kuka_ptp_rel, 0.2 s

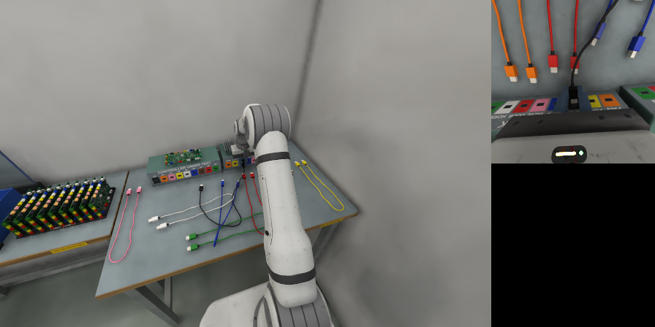R joints 7 42 82 0 53 -5, 692 -73 49, 6 -1 -100, 2 100 0, 17. Torso joints 402. Base. Camera 5 125 644, 74 -23 -64, -30 -96 0

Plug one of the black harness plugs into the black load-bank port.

PTP_REL {A1 -0.15, A2 0.72, A3 -1.23, A4 -0.04, A5 0.54, A6 0.18}
GRIP(0.2)
